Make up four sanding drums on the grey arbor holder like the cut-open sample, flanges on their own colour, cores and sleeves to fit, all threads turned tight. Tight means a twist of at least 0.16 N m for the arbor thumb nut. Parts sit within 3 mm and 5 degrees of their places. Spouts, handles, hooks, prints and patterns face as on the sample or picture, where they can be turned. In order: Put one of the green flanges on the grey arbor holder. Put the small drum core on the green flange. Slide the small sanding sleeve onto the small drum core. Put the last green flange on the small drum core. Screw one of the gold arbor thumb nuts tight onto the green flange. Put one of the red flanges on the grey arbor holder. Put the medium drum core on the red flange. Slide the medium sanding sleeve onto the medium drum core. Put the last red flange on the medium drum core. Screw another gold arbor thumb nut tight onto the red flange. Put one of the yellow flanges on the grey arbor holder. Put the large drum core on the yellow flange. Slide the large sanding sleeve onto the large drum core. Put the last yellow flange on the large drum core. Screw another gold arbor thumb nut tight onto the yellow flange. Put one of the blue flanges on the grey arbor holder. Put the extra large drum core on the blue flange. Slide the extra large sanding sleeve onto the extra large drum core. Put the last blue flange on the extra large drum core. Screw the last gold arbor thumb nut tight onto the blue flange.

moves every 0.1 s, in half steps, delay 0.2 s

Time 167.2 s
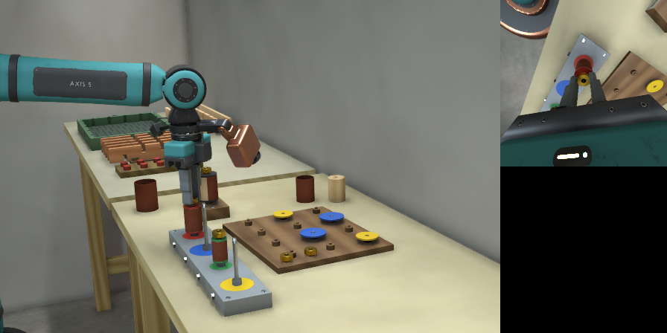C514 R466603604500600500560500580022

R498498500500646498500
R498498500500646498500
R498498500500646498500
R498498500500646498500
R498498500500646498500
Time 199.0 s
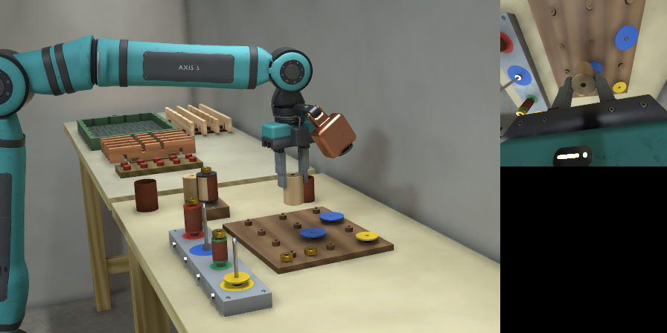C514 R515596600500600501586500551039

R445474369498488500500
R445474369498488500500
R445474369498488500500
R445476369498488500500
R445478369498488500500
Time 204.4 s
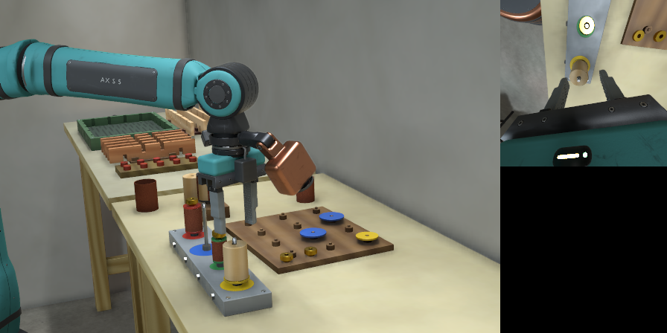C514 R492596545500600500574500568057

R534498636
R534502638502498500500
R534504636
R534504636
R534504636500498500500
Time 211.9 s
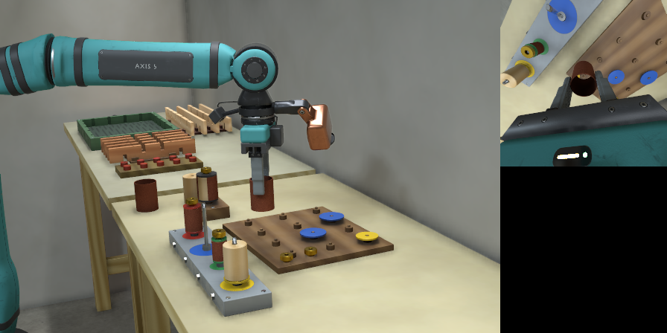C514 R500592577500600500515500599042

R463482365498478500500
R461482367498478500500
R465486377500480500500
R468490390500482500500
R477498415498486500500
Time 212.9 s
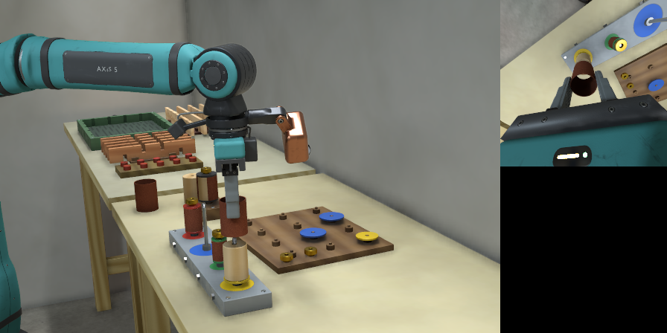C514 R490590537500600500493500600042

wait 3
R499496504
hold
R497498505
R497498503
hold
hold
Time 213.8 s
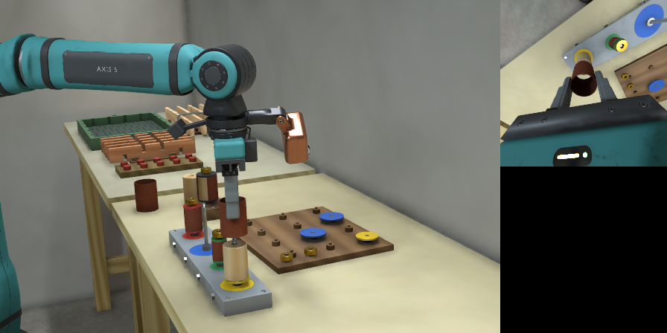C514 R490590537500600500493500600042

R498504502
R498514502
R498522502
R496526501
R496524501
R496522501
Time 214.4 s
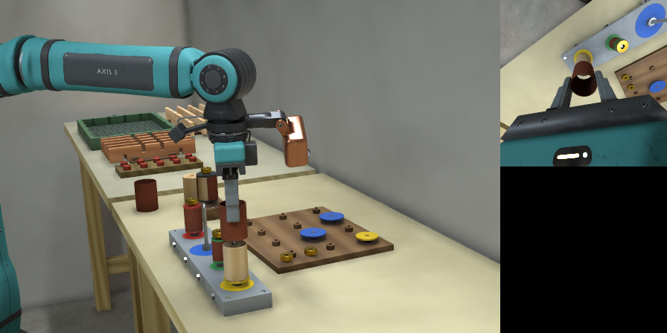C514 R490592538500600500493500600042

hold
hold
hold
hold
hold
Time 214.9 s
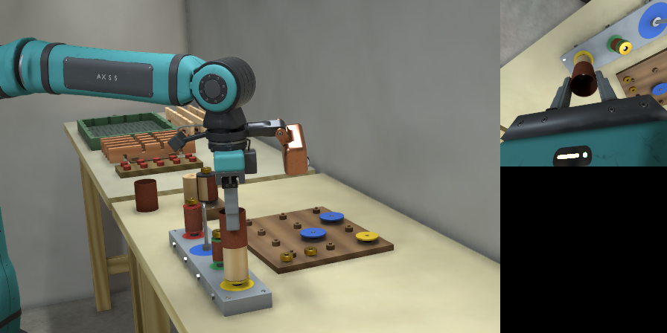C514 R490595538500600500493500600043

hold
R498520500500500498496
R498536500500500498509
R498558500
R498576500
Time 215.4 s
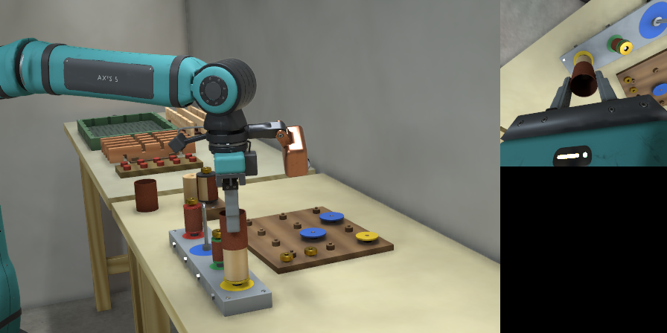C514 R490596538500600500493500600043

R500580500
R498496500
R498494500500500498500
hold
hold
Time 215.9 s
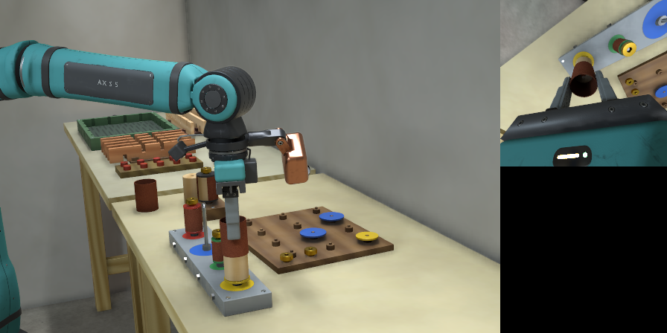C514 R490599537500600500493500600043

hold
hold
hold
R498506500500500500500
R498514500500500502500
R498522500
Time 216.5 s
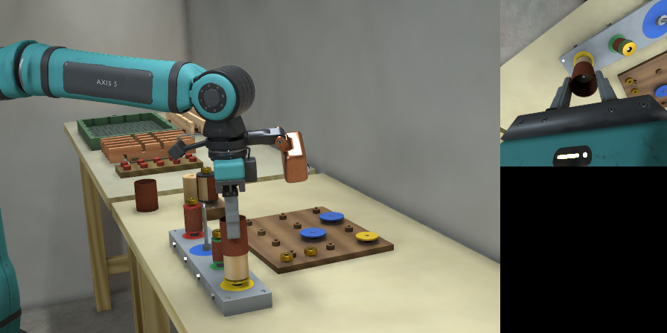C514 R490598537501600500493500600043

R498530502
R498538502
R498544500
R498546502500500500509
R498542500500500500500
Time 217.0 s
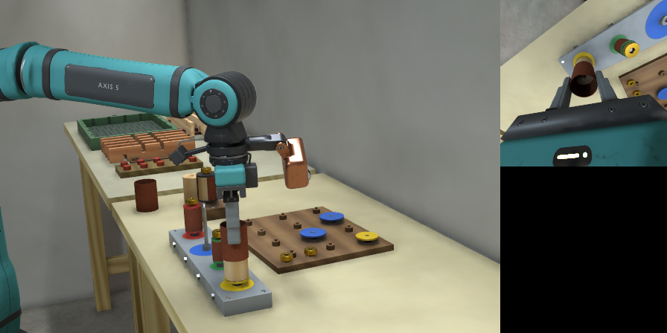C514 R490602538500600500493500600044

R496534501
R498528500
R498520500
hold
hold
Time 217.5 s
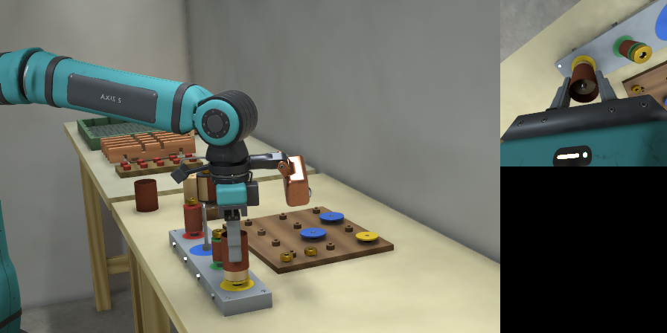C514 R490609537500600500493500600044

hold
hold
R498508500
R498516500
R498522500
R498522502
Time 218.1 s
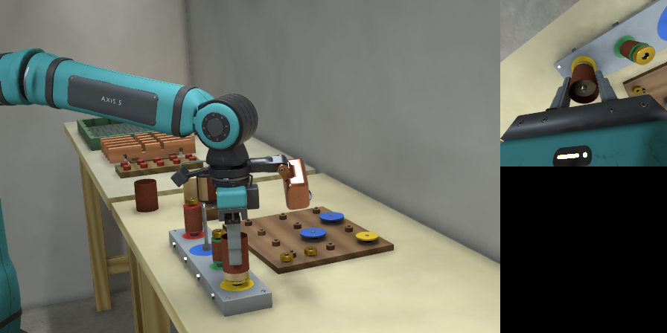C514 R490610537500600500493500600044

R498516502
hold
hold
hold
hold
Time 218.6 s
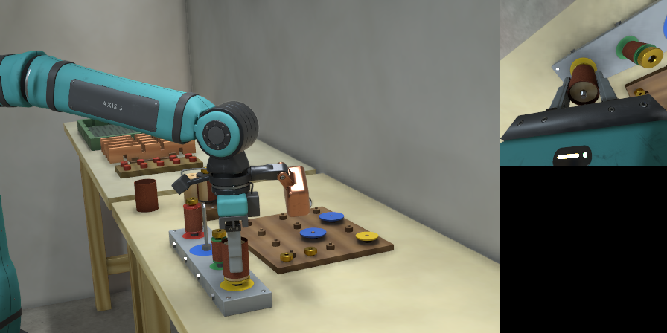C514 R490613537500600500493500600044

R498506500500500500507
R498510500
R498514500
R498518500
hold
R498516500
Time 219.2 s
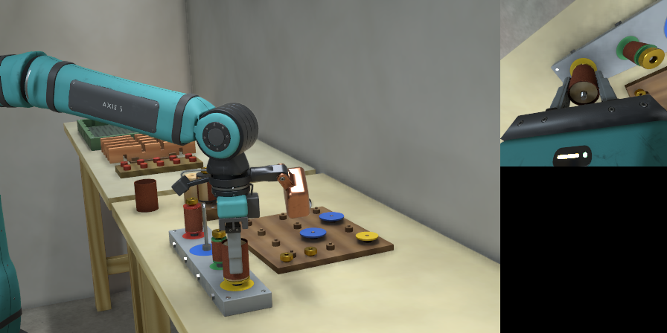C514 R490614537500600500493500600043

hold
hold
hold
hold
R498504500500500500514
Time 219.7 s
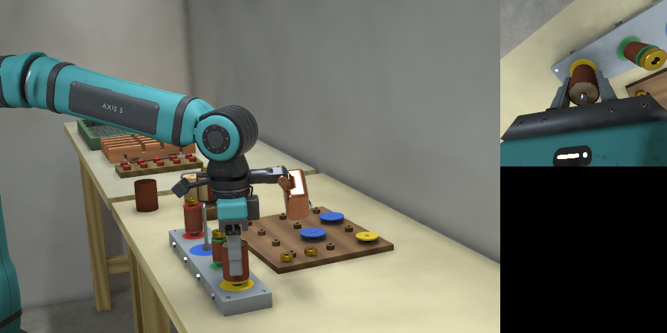C514 R490615538500600500493500600043

R498498500
hold
hold
hold
hold
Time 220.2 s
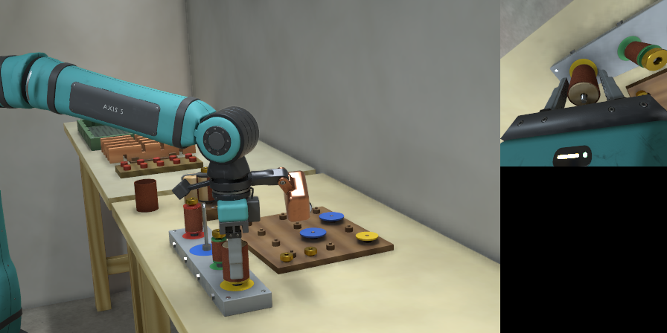C514 R490615537500600500493500600057

hold
R498480500500498500500
R498462500500496500500
R498432502500494500500
R501414506500492500500
R521412522500492500500
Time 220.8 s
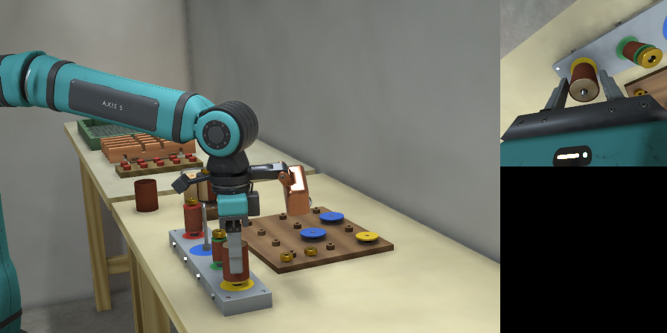C514 R490610537500600500491500600057

R544428542500490500500
R569458565500490500500
R587482579500488500500
R597502587500488500500
R600514591500488500500
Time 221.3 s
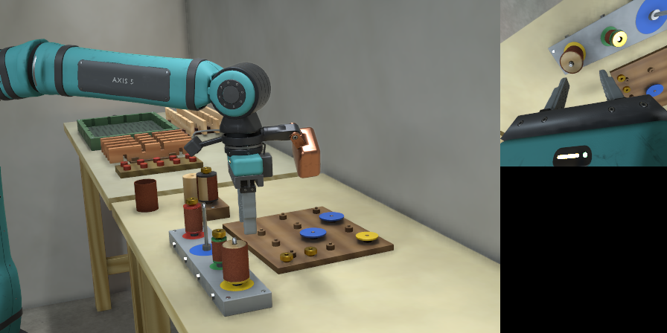C514 R500597546500600500484500599057

R600522591500488500500
R600528591500488498500
R600532591502488498500
R599534589502488498500
R599536589502488500500
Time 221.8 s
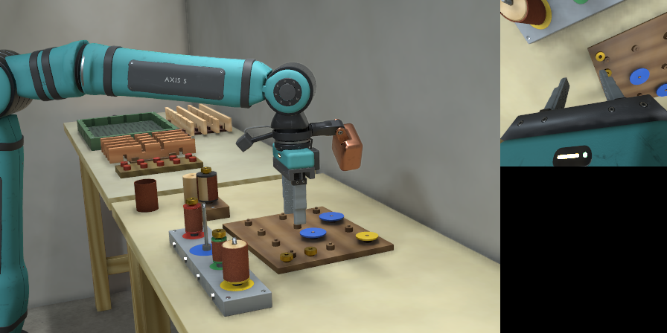C514 R521602565500600499476501597057

R599536589500488500500
R597540589500488500500
R594540586500488498500
R587540579502490498500
R574540568502490500500
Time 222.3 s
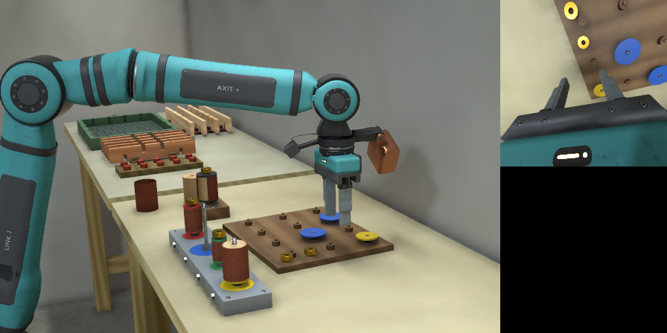C514 R541610583499600499467501595057

R554536550502492500500
R536530533
R516518517
hold
hold
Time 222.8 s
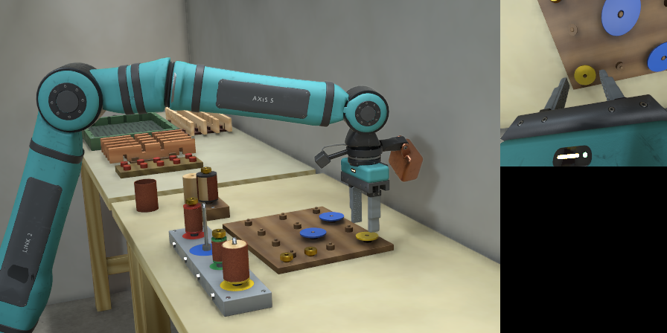C514 R553618593500600500463500593057

R498498502
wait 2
R498506500
R498516500500498500500
R498522500
R498522500
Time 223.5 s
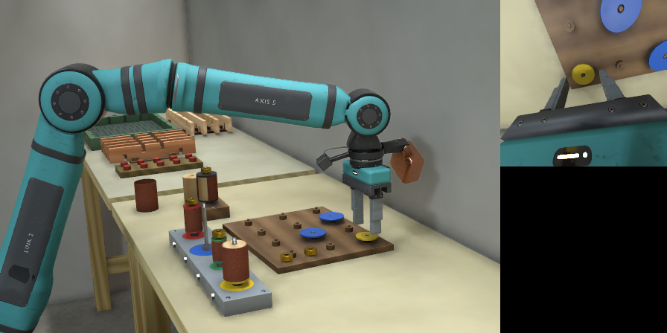C514 R553619593500600500463500593057

R498514500
hold
hold
R498498500500500498460
R498498500500500498460
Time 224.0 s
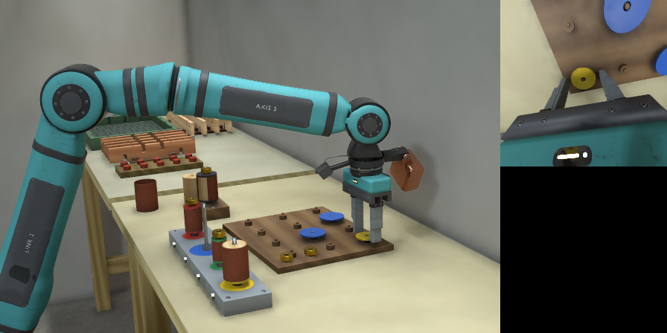C514 R553623593500600500462500592057

R498498500500500500460
R498498500500500500490
R498498500500500500490
R498498500500500500490
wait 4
R498482500500498500500
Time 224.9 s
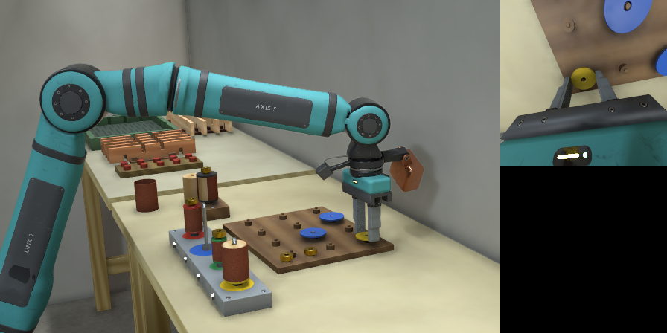C514 R553623593500600500462500592043

R493466495500494500500
R473448479500488500500
R450438460500484498500
R427436438500480498500
R412442425500478500500
R405450418498478500500
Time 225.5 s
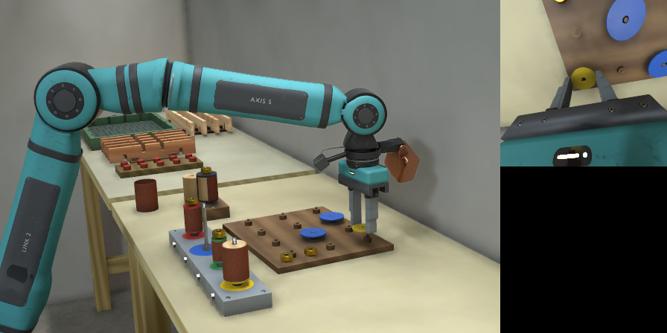C514 R548615589500600500456500590043

R402456415498478500500
R400460415498478500500
R400462415500478502500
R397466414500478502500
R397468414498476502500
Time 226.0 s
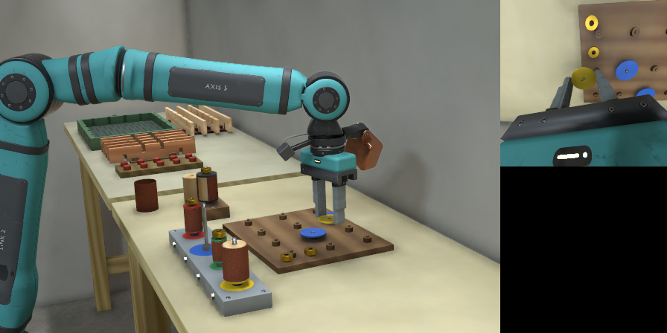C514 R529606572501600500442501581043

R397468414498476500500
R397470414498476500500
R397472414498478500500
R399476413498478500500
R407482420498480500500
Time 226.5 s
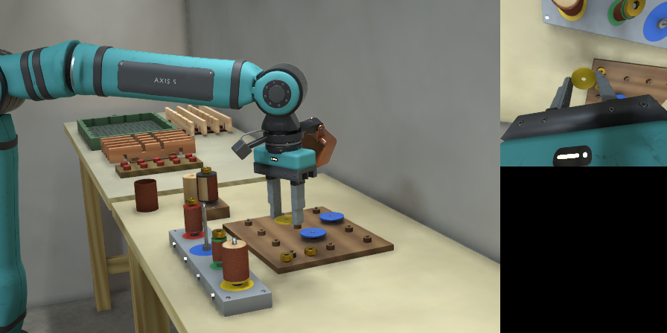C514 R509599554501600500429500570043

R417488430500482500500
R438498448500486502500
R457504464498490502500
R478506482498494502500
R488504492498496500500
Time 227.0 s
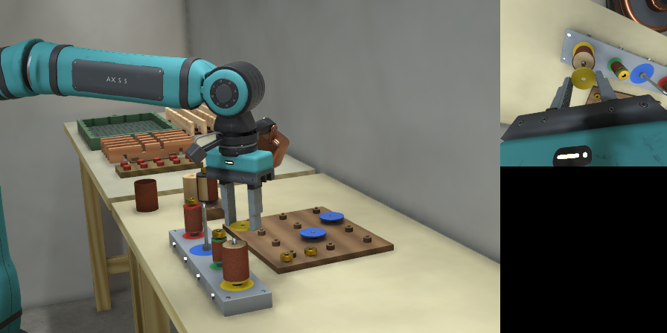C514 R492597539501600500420500560043

hold
hold
R498496502
hold
R498500502
